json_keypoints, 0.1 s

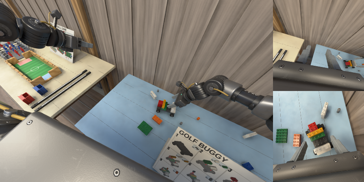R 583 -19 110, 8 49 -87, 99 -14 1, 74. L 506 478 436, 82 -10 -56, -10 -99 2, 48. Base. Camera 121 31 717, 58 25 -78, 40 -92 0
{"right": {"points": [573.7, -78.4, 213.8, 536.3, -12.4, 109.6, 629.2, -25.7, 110.1]}, "left": {"points": [406.7, 489.5, 502.9, 502.1, 444.0, 436.6, 509.0, 511.9, 435.0]}, "base": [0.0, 0.0, 0.000]}

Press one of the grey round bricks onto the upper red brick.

{"right": {"points": [566.1, -112.9, 221.9, 540.7, -40.5, 118.3, 629.6, -70.6, 118.0]}, "left": {"points": [442.4, 462.5, 468.3, 534.1, 420.6, 397.5, 541.6, 475.9, 396.5]}, "base": [-0.1, 0.0, 0.000]}
